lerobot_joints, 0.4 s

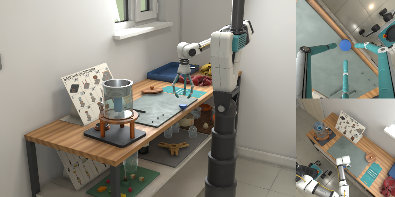R joints 77 84 -101 130 73 -73 -56, 387 -394 95, 0 0 -100, -26 96 0, 61, tips 0 -37 200, 32 18 200, -32 19 199. Torso joints 454. Base. Camera -501 1692 846, 45 -83 -32, -88 -48 -1
{"j1.pos": 77.0, "j2.pos": 83.7, "j3.pos": -100.6, "j4.pos": 130.2, "j5.pos": 72.9, "j6.pos": -73.2, "j7.pos": -56.1, "grip.pos": 35, "thumb_x.pos": 0.0, "thumb_y.pos": -36.7, "thumb_z.pos": 199.6, "index_x.pos": 31.5, "index_y.pos": 18.4, "index_z.pos": 199.7, "middle_x.pos": -31.7, "middle_y.pos": 18.8, "middle_z.pos": 199.1, "t1.pos": 454.3, "forward.pos": 0.0, "left.pos": 0.0, "turn_left.pos": 0.0}

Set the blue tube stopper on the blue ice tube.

{"j1.pos": 73.5, "j2.pos": 81.6, "j3.pos": -103.1, "j4.pos": 127.3, "j5.pos": 68.8, "j6.pos": -68.6, "j7.pos": -55.1, "grip.pos": 37, "thumb_x.pos": 0.0, "thumb_y.pos": -38.7, "thumb_z.pos": 199.6, "index_x.pos": 33.6, "index_y.pos": 19.4, "index_z.pos": 199.7, "middle_x.pos": -33.7, "middle_y.pos": 18.8, "middle_z.pos": 200.1, "t1.pos": 454.2, "forward.pos": 0.1, "left.pos": -0.1, "turn_left.pos": 0.0}
